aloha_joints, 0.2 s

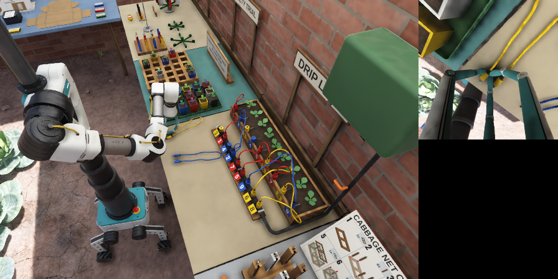R joints 48 -10 -84 79 59 -100 152, 354 220 11, -22 -9 -97, 42 -91 -1, 8, tips 0 -13 198, 5 7 196, -4 8 196. Torso joints 427. Base. Camera 436 -760 1156, 10 61 -79, 98 -18 -1
[0.838, -0.176, -1.468, 1.383, 1.022, -1.745, 2.652, 0.04, 0.000, -0.013, 0.198, 0.005, 0.007, 0.196, -0.004, 0.008, 0.196, 0.427, 0.000, 0.000, 0.000]

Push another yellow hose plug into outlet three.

[0.847, -0.168, -1.457, 1.419, 1.024, -1.769, 2.670, 0.06, 0.000, 0.008, 0.190, -0.011, -0.007, 0.188, 0.011, -0.007, 0.188, 0.427, 0.000, 0.000, 0.000]
